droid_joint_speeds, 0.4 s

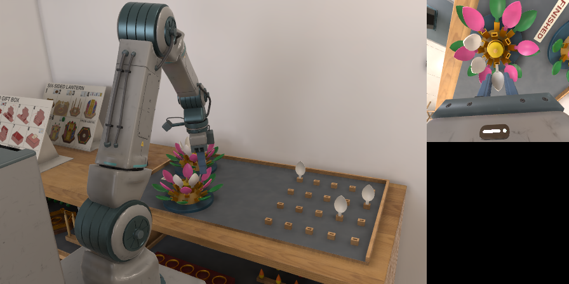R joints 3 19 19 112 -13 48 81, 505 88 118, 4 -6 -100, 84 54 1, 26. Torso joints 462. Base. Camera -364 -496 568, 80 50 -33, 51 -86 -5

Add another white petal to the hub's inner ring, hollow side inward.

[-0.02, 0.02, -0.01, 0.04, -0.02, -0.07, 0.03, 0.79, 0.000, 0.000, 0.000, 0.000]
